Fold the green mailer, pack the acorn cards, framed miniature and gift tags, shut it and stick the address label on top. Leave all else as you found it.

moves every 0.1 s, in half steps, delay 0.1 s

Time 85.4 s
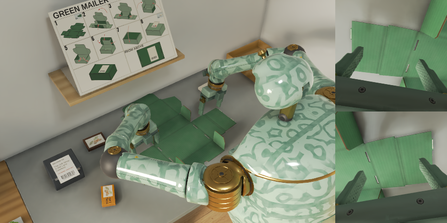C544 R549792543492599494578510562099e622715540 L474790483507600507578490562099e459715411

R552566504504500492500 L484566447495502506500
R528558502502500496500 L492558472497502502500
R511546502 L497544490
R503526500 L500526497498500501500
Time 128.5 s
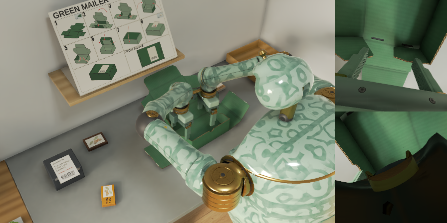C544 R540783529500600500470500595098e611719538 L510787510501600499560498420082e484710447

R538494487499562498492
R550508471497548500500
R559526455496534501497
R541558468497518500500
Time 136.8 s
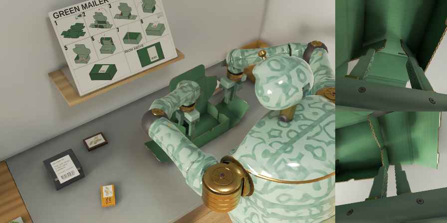C544 R567775547487599490579516559010e646712538 L516787513499600501559501419060e488711450

R572512581476500535500
R564536570474500536500
R554560557473500537510
R532582534478500528500
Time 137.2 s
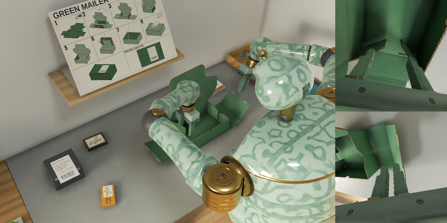C544 R581780562463588472571547553010e657718534 L516787513499600501559501419060e488711450

R508588511489500518512
R483574490496500508500
R470554480e480520503
R475530483
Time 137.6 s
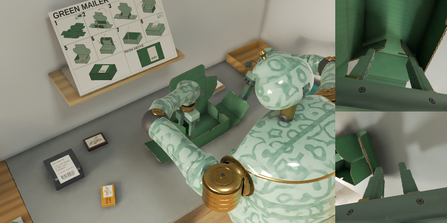C544 R582797563453581465565559548029e653726533 L516787513499600501559501419060e488711450

hold
hold
hold
hold
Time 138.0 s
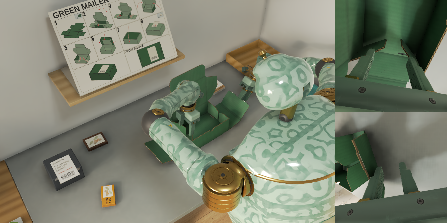C544 R580798562453581465565559549029e653726534 L516787513499600501559501419060e488711450

R498502501
R497502502
hold
R498502504
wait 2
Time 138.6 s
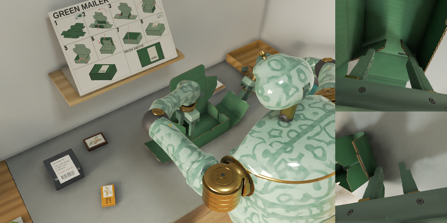C544 R580798562453581465565559549029e652726534 L516787513499600501559501419060e488711450

R483508487500500500486
R468514476
R464516472
R469508478500500500512
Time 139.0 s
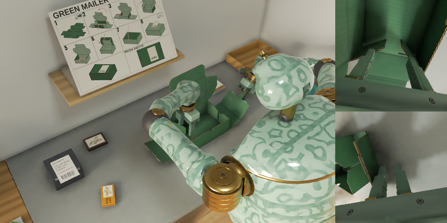C544 R576800559453581465565559549015e651728534 L516787513499600501559501419060e488711450

R482494489
R492480496500500500521
R491470494
R482466489500500500504
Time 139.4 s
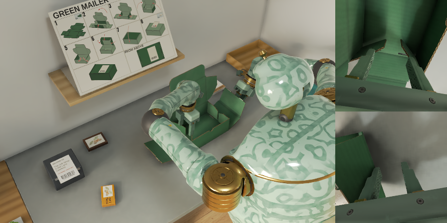C544 R573797556453581465565559549038e651726534 L516787513499600501559501419060e488711450

R470464482502500503500
R462468478504500505506
R455474476508500507500
R452480475510500507503
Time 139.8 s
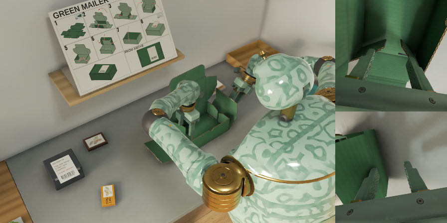C544 R566791552451581467564559550047e651724535 L516787513499600501559501419060e488711450

R453488477514500505500
R453492477515500504500e486490508
R455496479519502499500e482488509
R459496481521502495505
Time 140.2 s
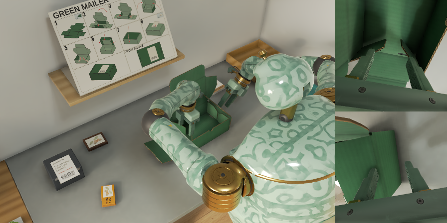C544 R557788547449582476562555556050e649722536 L516787513499600501559501419059e488711450

R461500481521502495500
R467506482520504493500 L500514500499500498500
R480506490512504496500
R493504498
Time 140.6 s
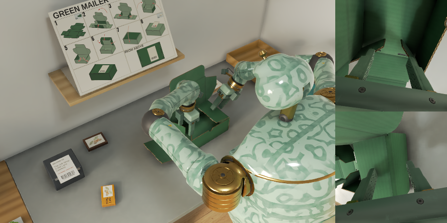C544 R550788544452587490565543562055e645721537 L516787514500600500559501419060e488711450

R498504501502500499500
hold
hold
R493510498511504492500
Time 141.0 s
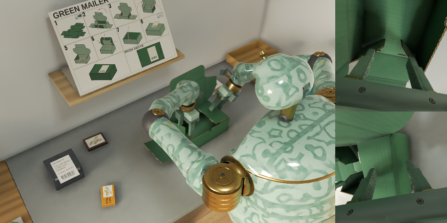C544 R549788544452587491565543563055e644721537 L516787514500600500559501419060e488711450

R488514494523508483500
R484514492527510480500
R486514495529510482493
R493516500528510484500
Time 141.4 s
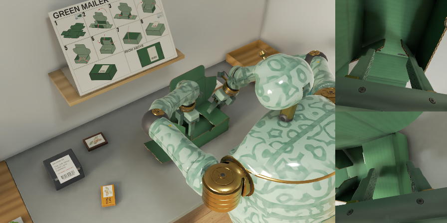C544 R547790542461592508573525564055e637720539 L516787513500600500559501419060e488711450

R496518505526508488494
R498522507523508491500
R498524507522508493492
R498526511526508501500
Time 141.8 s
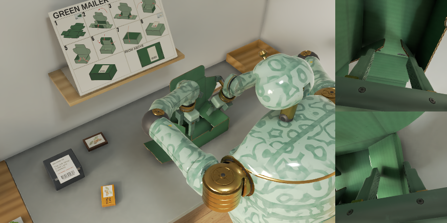C544 R547793544471591531579504562038e631722539 L516787513500600500559500419060e488712450

R500528510526502508495e494524495
R501528512521490502500
R503526510514478492497
R504522509512470486500
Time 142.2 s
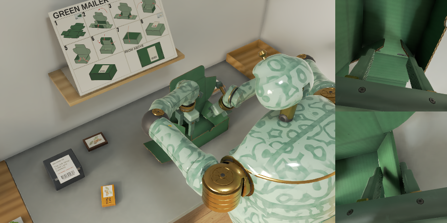C544 R547797546468585543576496565031e630725538 L516787514500600500559500419060e488712450

R506520505509472486485
R510514507507482490500
R508516504501492494490
R507514502498498497490
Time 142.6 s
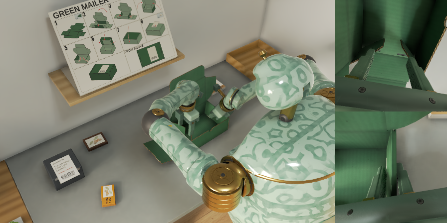C544 R548800547467584543564486575017e631725538 L516787514500600500559500419060e488712450

R504512502499500498492
R503512500499498498493
R503512500498498497493
R503512500498498497493
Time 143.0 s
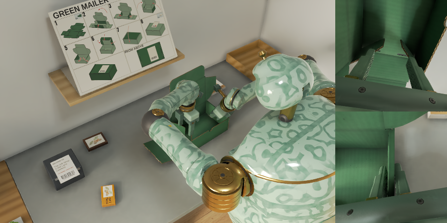C544 R549800547467584543565487575013e631725538 L516787514500600500559500419060e488712450

hold
hold
hold
R500512500498496497507
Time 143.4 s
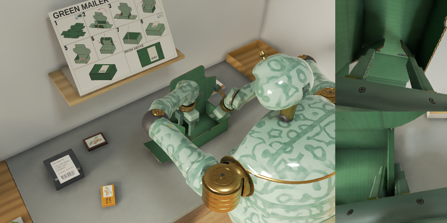C544 R549800547468584544566486574013e631725538 L516787514500600500559500419060e488712450

R500518500
R500524500
R500526500499498498507
R502524499 L500514500
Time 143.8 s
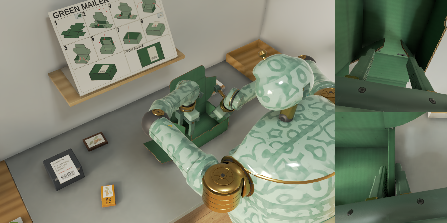C544 R549801548468584543565486575014e631726538 L516787514500600500559500419060e488712450

R502524499
R500526500
R500526500
R500526500
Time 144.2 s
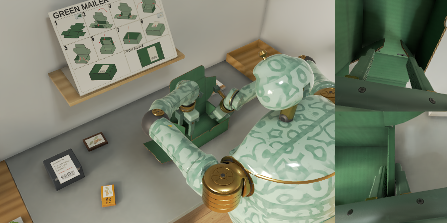C544 R549801547469585543565486575014e630726538 L516787513500600500559500419060e488712450

R500528500
R500530500500498500510
R500534500501498502507
R498534501501498502500
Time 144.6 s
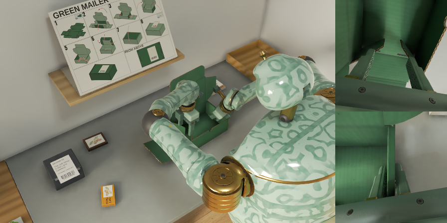C544 R549802547469585542564487575024e630726538 L516787513500600500559500419060e488712450

R500534503
R500536503
R501536504
R501538504
